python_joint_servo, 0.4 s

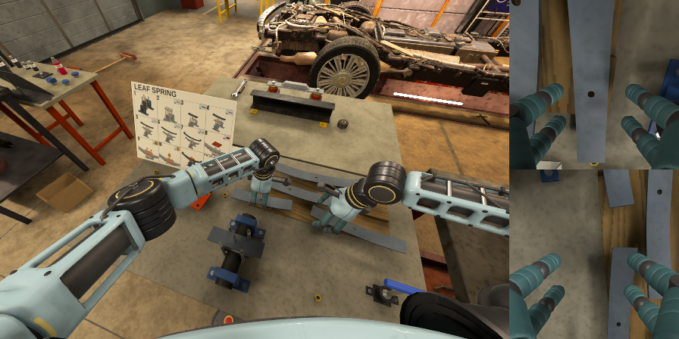R joints 47 84 -71 134 71 -59 80, 355 -240 130, 15 24 -96, 88 -48 2, 62, tips 19 -39 131, 19 40 131, -19 39 131, -19 -39 131. L joints 62 -6 -83 55 -119 82 -139, 481 -69 59, 0 0 -100, -94 34 0, 58, tips 19 37 131, 19 -37 131, -19 -37 131, -19 37 131. Torso joints 774. Base. Head -6 52. Camera 129 -9 664, 62 -6 -79, -10 -100 0
right.servo_j([0.816, 1.461, -1.243, 2.336, 1.246, -1.035, 1.389])
right.gripper.move(0.062)
right.move_thumb(0.019, -0.039, 0.131)
right.move_index(0.019, 0.040, 0.131)
right.move_middle(-0.019, 0.039, 0.131)
right.move_ring(-0.019, -0.039, 0.131)
left.servo_j([1.085, -0.098, -1.442, 0.959, -2.069, 1.428, -2.426])
left.gripper.move(0.058)
left.move_thumb(0.019, 0.037, 0.131)
left.move_index(0.019, -0.037, 0.131)
left.move_middle(-0.019, -0.037, 0.131)
left.move_ring(-0.019, 0.037, 0.131)
torso.move(0.774)
base.move(0.000, 0.000, 0.000)
head.move(-0.099, 0.901)

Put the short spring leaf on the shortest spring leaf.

right.servo_j([0.740, 1.573, -1.273, 2.229, 1.190, -1.028, 1.277])
right.move_index(0.019, 0.039, 0.131)
right.move_middle(-0.019, 0.040, 0.131)
right.move_ring(-0.019, -0.040, 0.131)
left.servo_j([1.084, -0.098, -1.442, 0.958, -2.069, 1.426, -2.427])
left.move_thumb(0.019, 0.038, 0.131)
left.move_index(0.019, -0.038, 0.131)
left.move_middle(-0.019, -0.038, 0.131)
head.move(-0.101, 0.901)
